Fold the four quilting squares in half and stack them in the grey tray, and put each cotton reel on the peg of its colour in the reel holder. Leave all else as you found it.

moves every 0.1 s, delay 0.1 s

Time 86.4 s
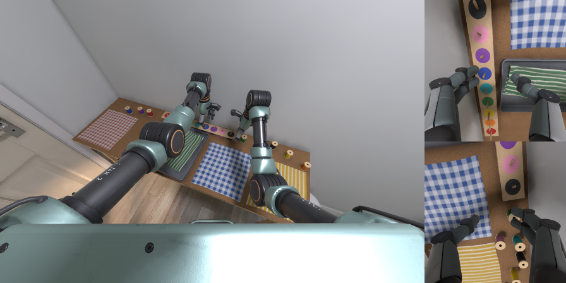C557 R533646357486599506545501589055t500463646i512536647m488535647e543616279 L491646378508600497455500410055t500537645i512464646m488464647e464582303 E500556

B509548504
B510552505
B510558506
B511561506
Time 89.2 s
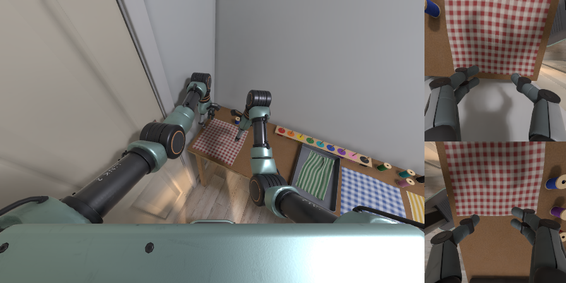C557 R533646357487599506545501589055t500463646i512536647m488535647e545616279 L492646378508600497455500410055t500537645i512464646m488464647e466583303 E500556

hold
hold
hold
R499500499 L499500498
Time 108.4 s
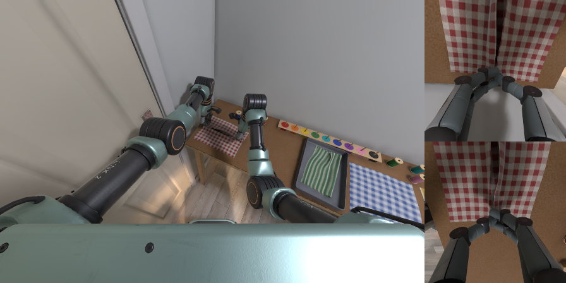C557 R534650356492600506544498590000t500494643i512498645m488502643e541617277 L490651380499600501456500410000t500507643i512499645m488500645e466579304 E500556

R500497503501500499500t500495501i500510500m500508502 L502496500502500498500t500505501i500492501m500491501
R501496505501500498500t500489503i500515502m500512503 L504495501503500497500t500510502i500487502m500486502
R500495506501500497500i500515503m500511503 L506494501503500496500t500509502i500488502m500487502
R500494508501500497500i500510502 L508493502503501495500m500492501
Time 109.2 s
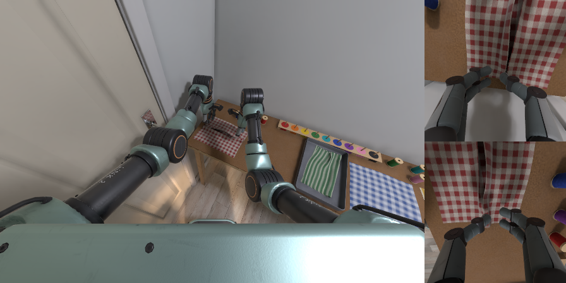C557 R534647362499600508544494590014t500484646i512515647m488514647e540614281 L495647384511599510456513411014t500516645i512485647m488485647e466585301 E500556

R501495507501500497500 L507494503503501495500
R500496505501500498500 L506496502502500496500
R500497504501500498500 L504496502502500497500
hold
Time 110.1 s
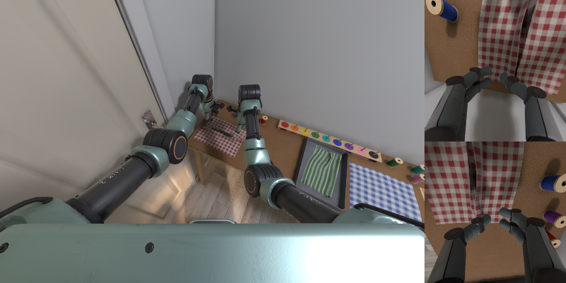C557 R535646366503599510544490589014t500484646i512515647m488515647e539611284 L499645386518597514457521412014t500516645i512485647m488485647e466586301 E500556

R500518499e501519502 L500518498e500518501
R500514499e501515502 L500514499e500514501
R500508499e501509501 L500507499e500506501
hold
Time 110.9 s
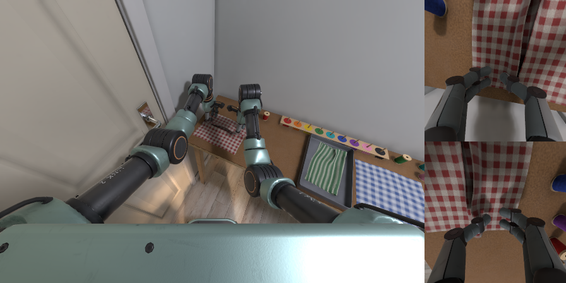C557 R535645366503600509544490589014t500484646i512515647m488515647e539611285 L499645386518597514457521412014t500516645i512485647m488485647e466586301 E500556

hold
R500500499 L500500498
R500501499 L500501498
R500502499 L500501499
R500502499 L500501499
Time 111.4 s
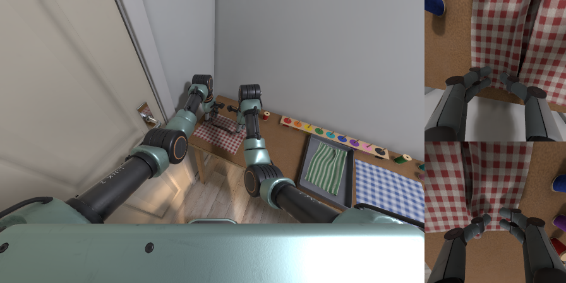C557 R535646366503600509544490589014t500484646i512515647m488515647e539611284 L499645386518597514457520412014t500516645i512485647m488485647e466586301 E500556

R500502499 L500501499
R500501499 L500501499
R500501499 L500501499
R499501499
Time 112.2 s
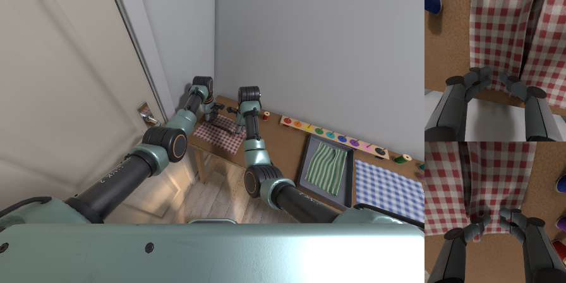C557 R535648366503600509544490589014t500484646i512515647m488515647e539611284 L499648386518597514457520412014t500516645i512485647m488485647e466585302 E500556

hold
hold
hold
L500501499501500500500
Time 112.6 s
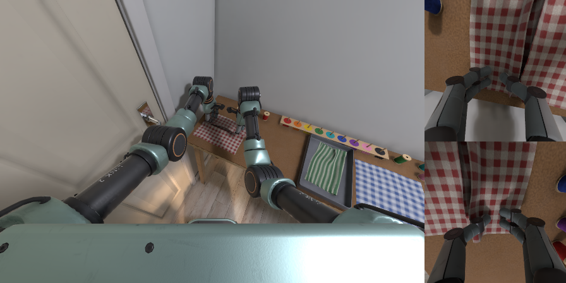C557 R535648366503600509544490589014t500484645i512515647m488515647e540611285 L499648387518597514457521412014t500516645i512485647m488485647e466584302 E500556

R501501502t500501500 L500501500
R502501504 L501501501502500499500
R503501506 L501501503503500499500
R503500507 L502501503503500499500t500499500
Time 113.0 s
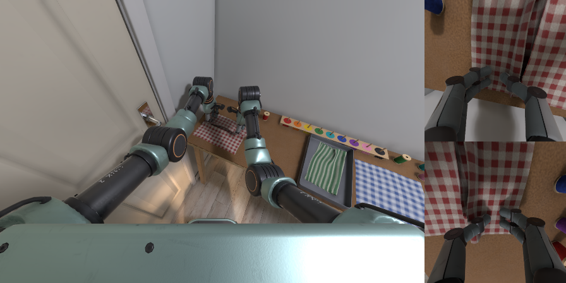C557 R535648368503600509544490590014t500483646i512515647m488515647e540611286 L499648388518597516457523413015t500517645i512485647m488485647e466585302 E500556

R504501509 L502501505503500498500t500498500
R504501509 L503501505504500498500
R504501509 L502500505504500498500
R505501509 L502500505504500498500t500498500
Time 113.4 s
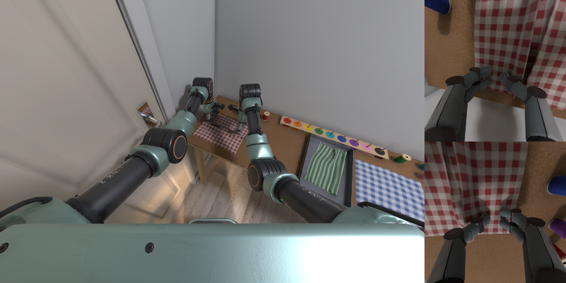C557 R537648371503600509543491590015t500483646i512515647m488515647e542609289 L500647390520596520458527414014t500516645i512485647m488485647e466586302 E500556

R505500509501501500500 L502500505504500498500
R504500508 L502500504504500498500
R503500507t500503500 L502500503503500498500
R503500505 L502500502502500499500
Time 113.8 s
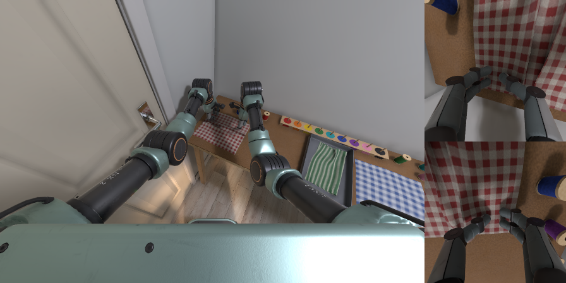C557 R538648375503600509544490589015t500483646i512515647m488515647e544606291 L501647392523594525458533415012t500515645i512485647m488485647e466588301 E500556

R503501504t500503499 L501500502502500499500
Rt500502499 Lt500501501
R501501501
hold
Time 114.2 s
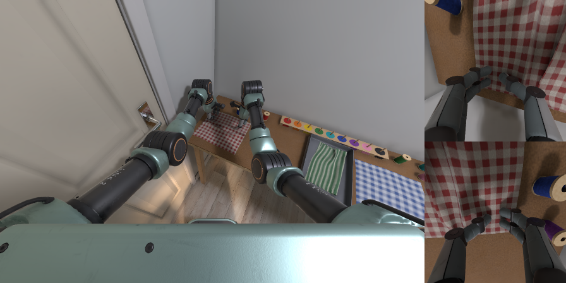C557 R539648377503600509544490589013t500484645i512515647m488515647e545605293 L502647393524593527459535416013t500515646i512485647m488485647e466588301 E500556

Lt500501500
L500500499
R500497499 L500498499
R499493497500500500500 L499494497498500501500
R498489495t500499500 L497489495497500502500t500501500
R497486492499499500500 L496486493496500503500
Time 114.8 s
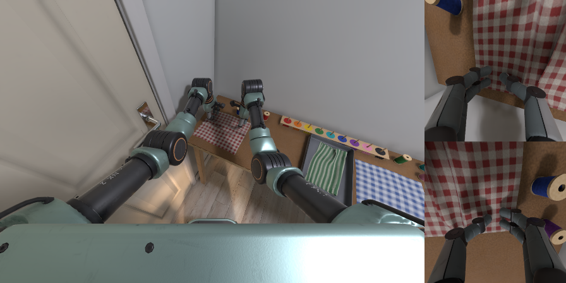C557 R539646376503600509544490589012t500485645i512515647m488515647e545605292 L501646392523594525458533415013t500516646i512485647m488485647e466587300 E500556

R496489489499499502500 L495489490494500503500
R495493486499500504500 L493492488493500504500
R493497482499500504500 L490496486492500505500t500499500
R491497479499500505500 L489497484492500505500
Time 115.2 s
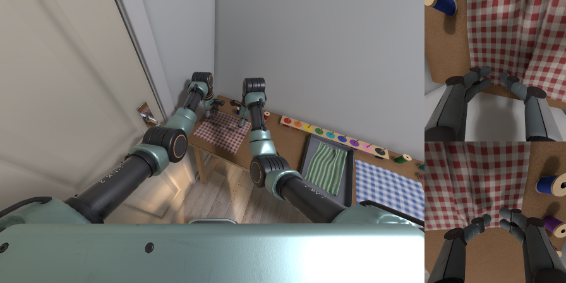C557 R537643371499600508544493589014t500484645i512515647m488515647e544607290 L499642388517597517457523413014t500517646i512485647m488485647e466585302 E500556

R489498476499500506500 L488497481491500505500
R489498475499500506500 L488498479491500505500
R489499476499500506500 L488499480492500504500
R490500478500500508500 L489501481492500503500
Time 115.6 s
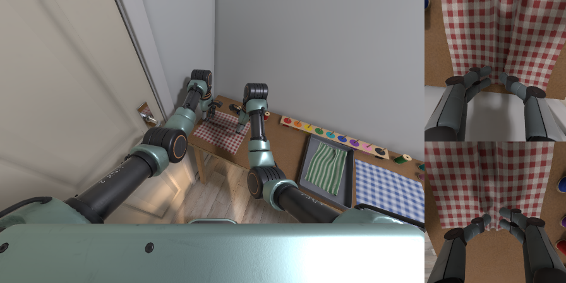C557 R532642361490599507544498590014t500484645i512515647m488515647e542613283 L494642380510599504456508411013t500516646i512485647m488485647e466585301 E500556

R490502479500500509500 L490502483493500501500
R492503481500500510500 L491503484494500500500
R493504483500500509500 L492504485495500500500
R494504485500500508500 L493505486496500501500
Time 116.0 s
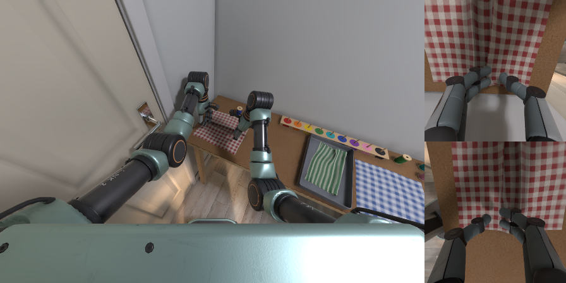C557 R528644352477597507544504590014t500484645i512515647m488515647e542618276 L490643373509599494456499410013t500516646i512485647m488485647e465589300 E500556

R494504487500500507500 L494504489496500501500
R496503490500500505500 L495503492497500500500
R497501494500500503500 L497501495
hold
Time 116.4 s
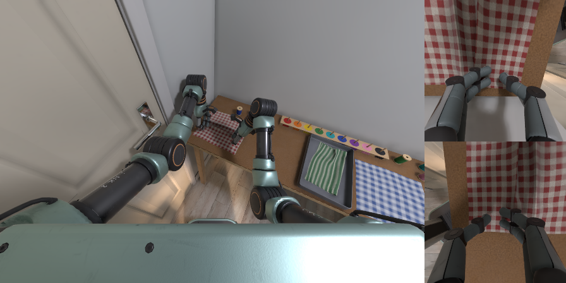C557 R526645348469595507544508590014t500484645i512515647m488515647e544621270 L487645370509599489456494410013t500516646i512485647m488485647e464592298 E500556

L500499498
hold
hold
R500500499 L500500499
R500501499 L500501499
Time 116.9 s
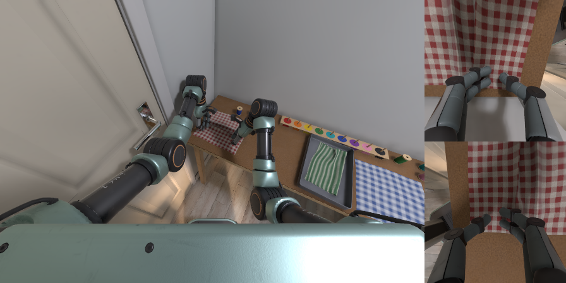C557 R526645347468594507544508590014t500484645i512515647m488515647e544622270 L487646369509599489456494410013t500516646i512485647m488485647e464593298 E500556

R499501499 L500501498
R499501499 L500501498
R499501499 L500502498
R499501499
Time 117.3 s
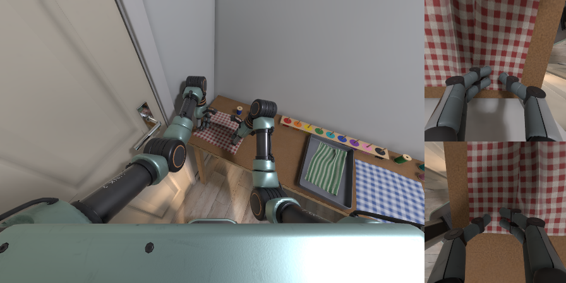C557 R526646347468594507544508589014t500484645i512515647m488515647e544622270 L487647369509599489456494410013t500516646i512485647m488485647e465593298 E500556

R499501499 L499501499
R499502499 L499502499
L500502498
R499501500
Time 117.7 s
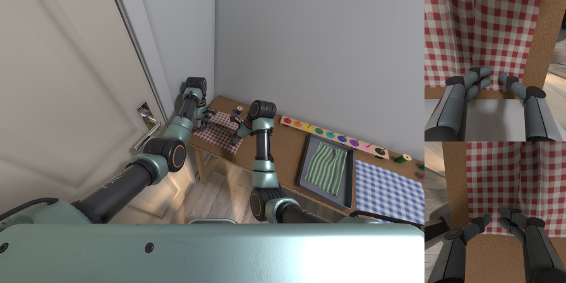C557 R525647348468594507544508589014t500484645i512515647m488514647e544622269 L487648369509599489456494410013t500516646i512485647m488485647e464593298 E500556

L500501498
R499501499m500501500
L500501498
L500502498
Rm500502501
L500501498499500500500
Lm500499501
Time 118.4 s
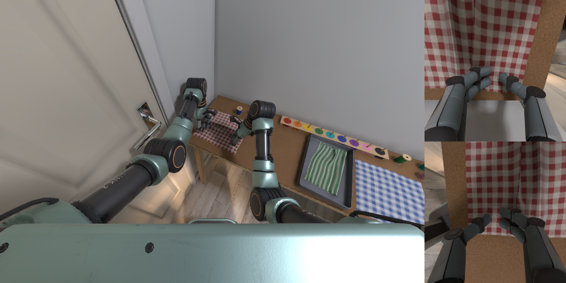C557 R525647348468595508544508590014t500484645i512515647m488514646e544622270 L487648369509599490456495410013t500516646i512485647m488486646e464593298 E500556

hold
hold
R498501498 L499501497
R498501497500500501500m500503502 L499502496
R497501496500500502500 L498502495499500499500
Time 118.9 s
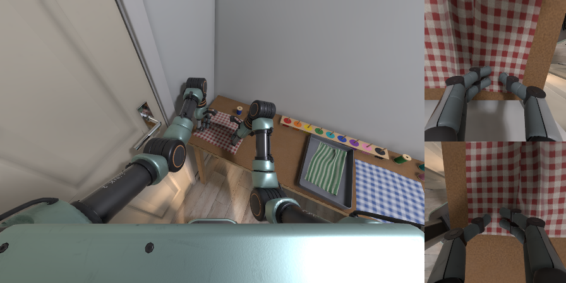C557 R525647348468595508544507589014t500484645i512515647m488515646e544622269 L487648369509599489456494410013t500516646i512485647m488485646e464593298 E500556

R497501495499500502500 L497502493498500499500m500499501
R496502494499500503500 L496502491497500499500
R496502493499500503500m500499500 L496503490497500499500m500502501
R495502492498500503500m500497500 L495503489497500499500m500505500
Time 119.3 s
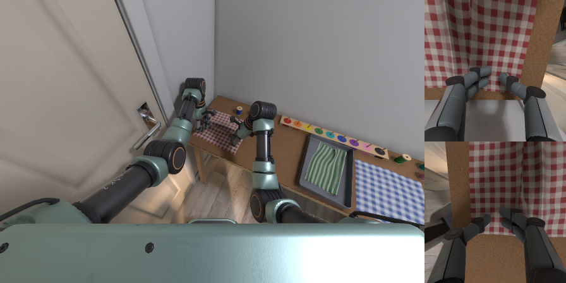C557 R525647347466594508544508589016t500484645i512515647m488519648e544623268 L486648368510599488456494410016t500516646i512485647m488480648e464595297 E500556

R495502491498500503500m500494499 L495503488496500499500m500507499
R495502491498500504500m500492499 L494503488496500499500m500510498
R496502491498500504500m500491498 L494503489496500499500m500511498
R496501491498500503500m500491498 L495502490496500499500m500511498
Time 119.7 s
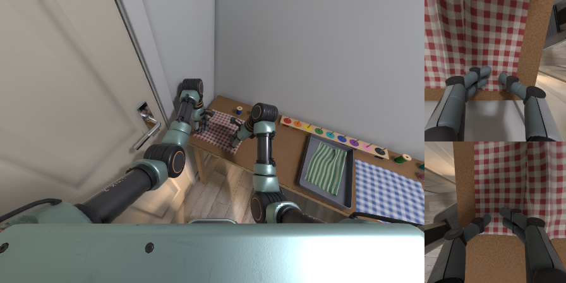C557 R523647344462592507544511589016t500484645i512515647m488520648e545623266 L485647365512598486456493411016t500516646i512485647m488479648e463598295 E500556

R496501492498500503500 L495501490m500509498
R497500493499501503500m500495499 L495501491497499499500m500507498
R498499494 L495500492m500504498
R498500495500500502500m500501500 L496500494m500502499
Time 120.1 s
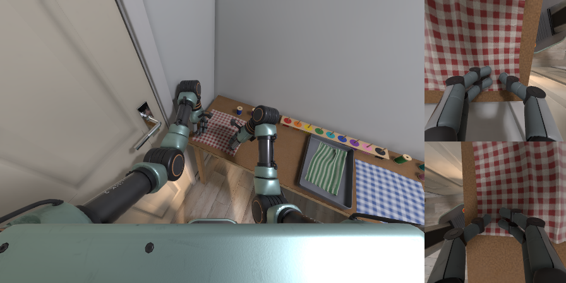C557 R522647341459591506544514589012t500484645i512515647m488512646e545624264 L484648361513598482456490411011t500516646i512485647m488489646e463600293 E500556

R497501496m500503500 L498500496499500499500m500500499
R499501498500500501500m500504501 L499500497m500496501
Rm500504501 Lm500495501
Lm500494502
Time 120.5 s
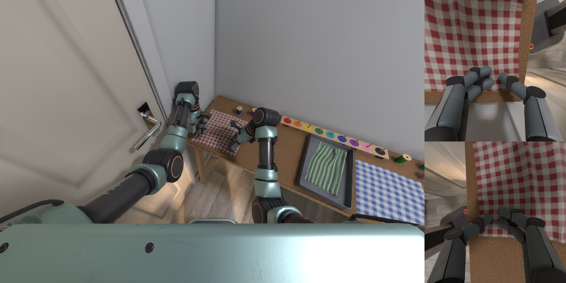C557 R521647340457590506543515589013t500484645i512515647m488512645e546625263 L483648360514597481456489411011t500516646i512485647m488490645e462601293 E500556

R499500499m500505502 Lm500494502
Lm500494502
R499501498m500505502 Lm500493502
R498501498m500505502 Lm500492502
R498502497499500501500m500506502
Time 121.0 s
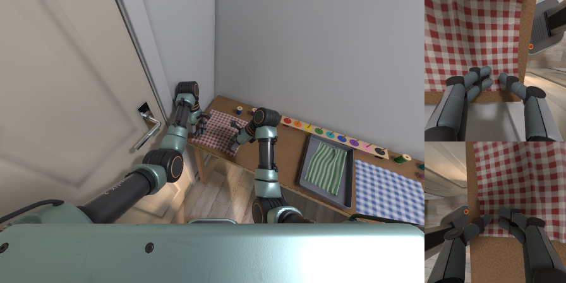C557 R521647340457590506544515589013t500484645i512515647m488514646e546625263 L483648360514597481456489411012t500516646i512485647m488488645e462601293 E500556

R497502495499500502500 Lm500492503
R497502494499500502500 Lm500492503
R496502493499500502500m500503502
R496503493499500502500m500501502 Lm500491503
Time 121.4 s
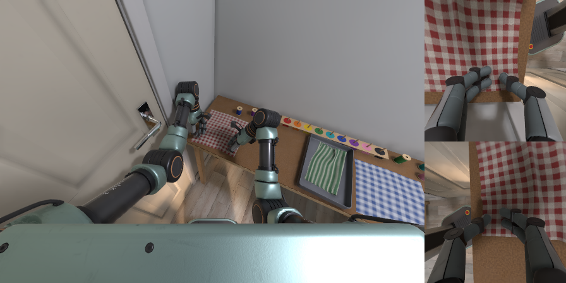C557 R521647339455589506543516589016t500484645i512515647m488519647e546625262 L482648360514597481457489411012t500516646i512485647m488487646e462601293 E500556

R496503493499500502500m500498501
R496503494498500502500m500496501 Lm500491503
R496503494m500493500
R497503495498500502500m500491499 Lm500490503
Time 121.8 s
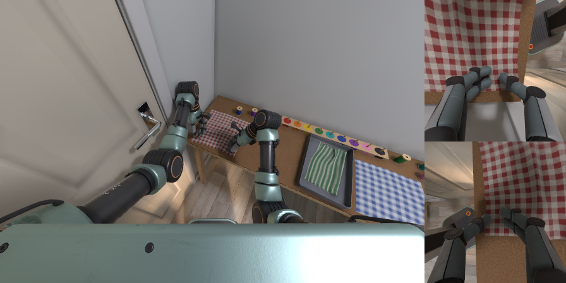C557 R520646337454588506543517589018t500484645i512515647m488523649e545626261 L482648360514597481457489411012t500516646i512485647m488487646e462601293 E500556

Rm500489498
R498504497m500489497 Lm500489504
Rm500491498
hold
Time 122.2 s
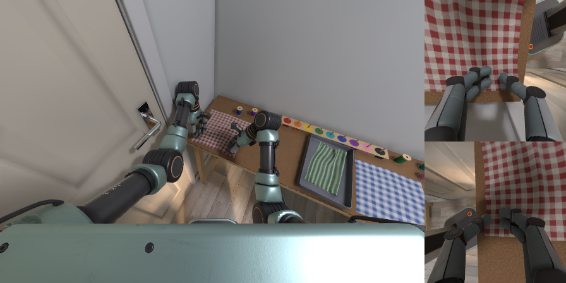C557 R520647336453588505543518588014t500484645i512515647m488515647e546626260 L483648360514597481456489411013t500516646i512485647m488486646e462601293 E500556

Rm500496499 Lm500489504
Rm500498499
Rm500500499 Lm500488504
R501497500501500500500t500492500i500507499m500510500 L500500500t500508500i500492500m500479502
R502494501502500500500t500487500i500513500m500517501 L501497501t500513500i500487500m500471501
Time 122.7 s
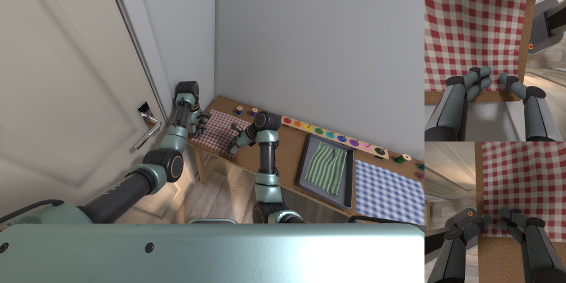C557 R519647336452588505543519588011t500484645i512515647m488510646e546626260 L483648360514597481457489411013t500516646i512485647m488486647e462601293 E500556

R504492503503501499500i500512500m500516501 L501494502t500512500m500470500
R506491506504501499500 L501492502502501498500m500477499
R508492508504500498500 L501491503502501499500m500493499
R510495511504499495500 L502493505501500502500m500510500
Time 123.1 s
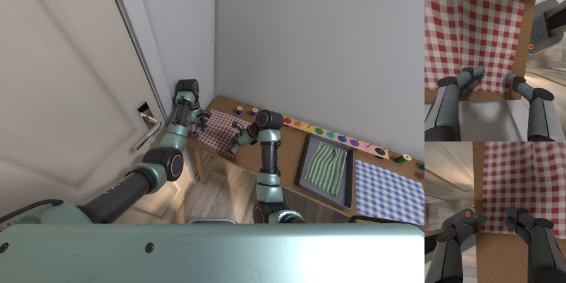C557 R521644337453588509544515589038t500472645i512527647m488526646e547626260 L483646360515597482456490411045t500528646i512473647m488458647e462601293 E500556

R512498515504499493500 L503496507501499503500m500515500
R513499518503500492500 L503499508502499502500m500513500
R512500518502500491500 L503499509503499502500
R510499517500499490500 L503498510504499502500
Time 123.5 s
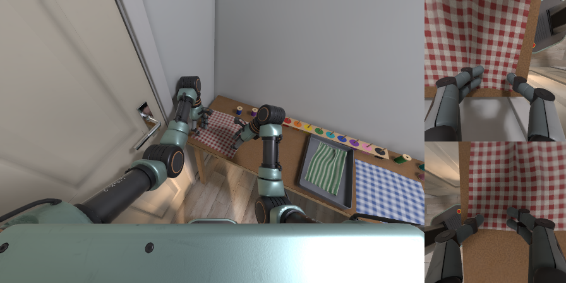C557 R526643344461591513544506590040t500471645i512528647m488528647e548625265 L484644363512598483457490410041t500529646i512472647m488469647e463598295 E500556

R507499515499499490500 L504499511504499502500
R506499515499499490500 L504499513504499502500
R506500513498498490500 L505499513504500502500
R505501512498498490500 L505499513505500503500
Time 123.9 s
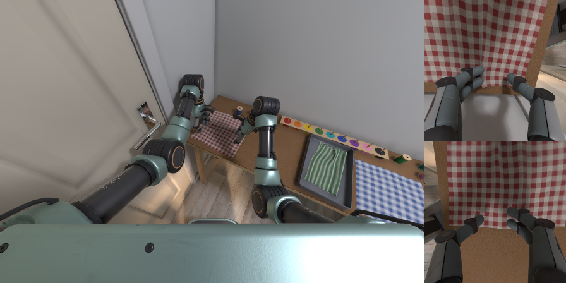C557 R530644351475596512543500590040t500471645i512528647m488528647e545621272 L486644369509599489458494409040t500529646i512472647m488471647e464593298 E500556

R504501510498499491500 L505500512505499503500
R503501508498499492500 L505500511505499503500
R502500506498499494500 L503499509504500502500
R501500504498499496500 L502499507503500501500
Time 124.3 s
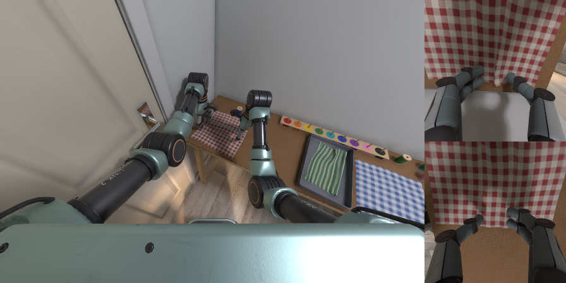C557 R533645357489599507541498591040t500471645i512528647m488528647e542616279 L488644376505600496459498409040t500529646i512472647m488471647e465587301 E500556

R501500502 L501499505502499501500
R500500500
L500499499501500500500
hold
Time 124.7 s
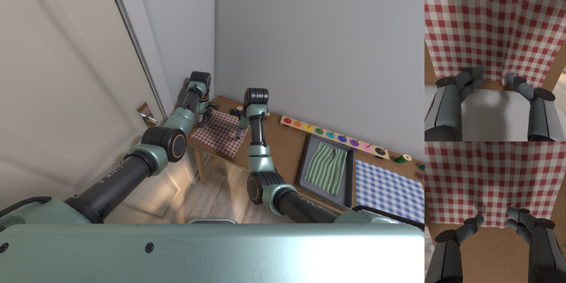C557 R533645358491599505540499592040t500471645i512528647m488528647e542615280 L489645378503600498460499408040t500529646i512472647m488471647e465585302 E500556

hold
B499503497
B496512489
B494519482
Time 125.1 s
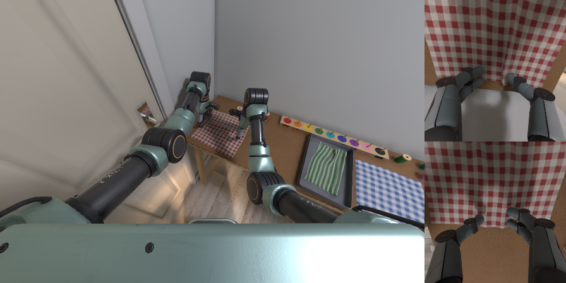C557 R533645358491599506540498592040t500471645i512528647m488528647e541615280 L488645378503600499460500409040t500529646i512472647m488471647e465586301 E500556

B495517484
L497498497
hold
hold
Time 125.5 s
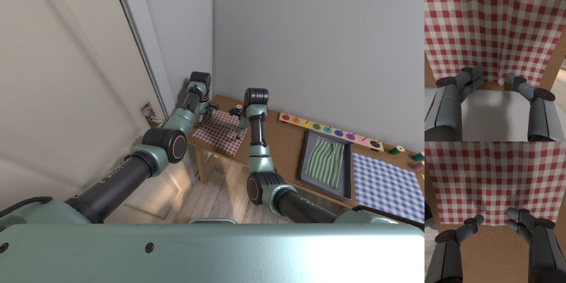C557 R534644358492599506540498592040t500471645i512528647m488528647e543615281 L489644378504600499460501409040t500529646i512472647m488471647e467586302 E500556

hold
hold
hold
hold
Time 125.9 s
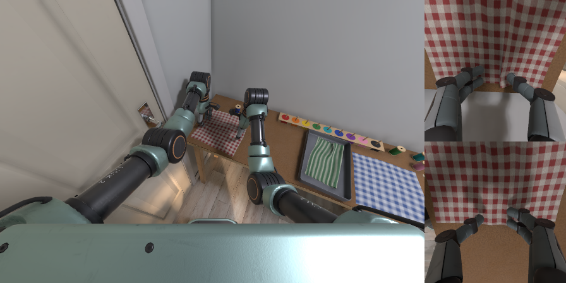C557 R533645358491599506540498592040t500471645i512528647m488528647e541615280 L488645378503600499460500409040t500529646i512472647m488471647e465586301 E500556

hold
hold
hold
L497495493499500499500
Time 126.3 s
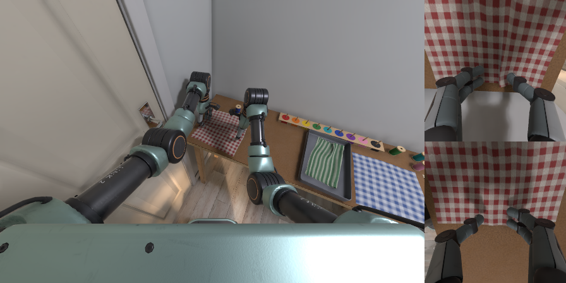C557 R533645358491599506540498592040t500471645i512528647m488528647e541615280 L489645378504600499460500409040t500529646i512472647m488471647e465586301 E500556

L494491487497500498500
L492492484496500498500
L491494482495500497500
L491499481495500497500
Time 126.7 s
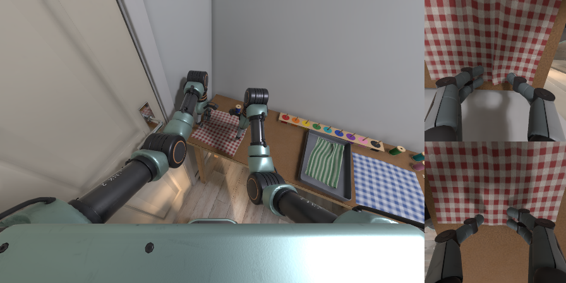C557 R533645358491599506540498592040t500471645i512528647m488528647e542615280 L486642373506600494460497409040t500529646i512472647m488471647e465592298 E500556

L491504482496500497500
L493507484496500497500
L494507487497500498500
L496505492
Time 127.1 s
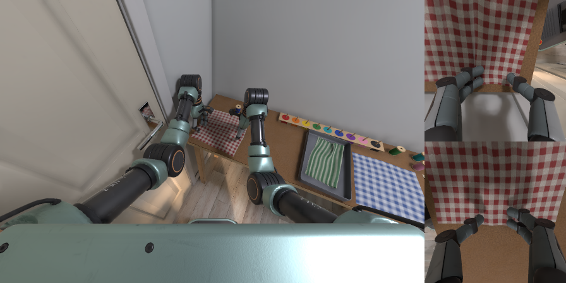C557 R533645358491599506540498592040t500471645i512528647m488528647e542615280 L483644366511599489459494409040t500529646i512472647m488471647e463598295 E500556

hold
hold
hold
hold
hold
